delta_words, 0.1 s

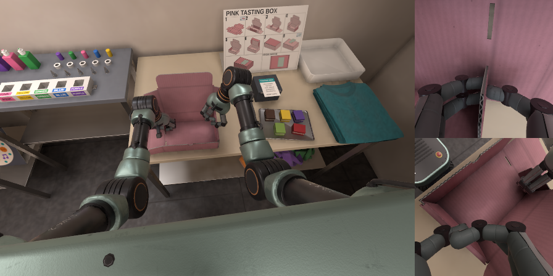R -4 638 441, -41 91 -4, -78 -33 53, 1, tips 0 -28 128, 12 -21 98, -12 1 147. L -189 732 463, 9 97 23, -99 11 -9, 0, tips 0 10 129, 12 -5 131, -12 -5 131. Base. Camera 747, 0 87 49, 100 0 0

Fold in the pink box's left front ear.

R left 5 up 1 away 1 tipnear 2 cw 4 close 1t500500500i500500500m499499500 L down 1 tipaway 0t500491495i500507496m500509494 B500500500
